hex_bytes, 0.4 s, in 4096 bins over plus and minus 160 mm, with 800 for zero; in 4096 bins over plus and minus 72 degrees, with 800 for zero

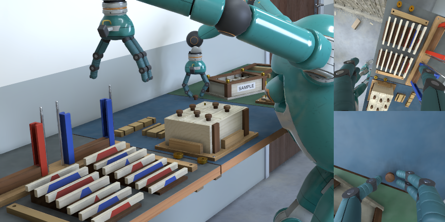R 100 569 2304, -1 100 -1, -98 -1 18, 30, tips 0 -24 145, 12 23 146, -12 23 147. L -129 270 1328, 1 100 0, -92 1 39, 126, tips 0 75 145, 12 -74 147, -12 -74 147. Base. Camera 598, -1 27 96, 100 5 0

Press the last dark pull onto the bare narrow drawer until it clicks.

7FE7F9829800800800E2180084A8028007B28028007B6800800800800800800800000800800800800800800800800800800800800
